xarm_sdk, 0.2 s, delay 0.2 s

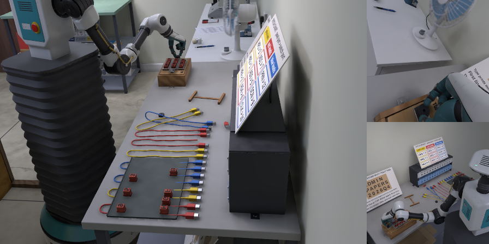R 524 -310 929, 1 0 -100, 89 -45 1, 7, tips 13 31 124, 16 63 125, 7 44 67, -10 40 60, -21 40 54. Base. Camera -1095 -1350 1570, 74 47 -48, 51 -86 -7
arm.set_servo_cartesian([523.9, -310.4, 929.4, 179.7, -0.4, 62.9])
arm.set_gripper_position(65)
arm.move_thumb(12.7, 31.2, 123.5)
arm.move_index(15.7, 63.1, 125.1)
arm.move_middle(6.8, 44.0, 67.5)
arm.move_ring(-9.8, 40.2, 59.8)
arm.move_little(-21.0, 39.6, 54.3)
base.move(0.0, 0.0, 0.0)

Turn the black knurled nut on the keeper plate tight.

arm.set_servo_cartesian([523.4, -310.2, 927.3, 179.9, -0.3, 37.5])
arm.set_gripper_position(0)
arm.move_thumb(17.7, 36.8, 122.5)
arm.move_index(15.7, 58.2, 123.1)
arm.move_middle(6.8, 44.0, 66.5)
arm.move_ring(-9.7, 41.7, 58.9)
arm.move_little(-21.1, 40.7, 53.6)
base.move(0.1, 0.0, 0.0)
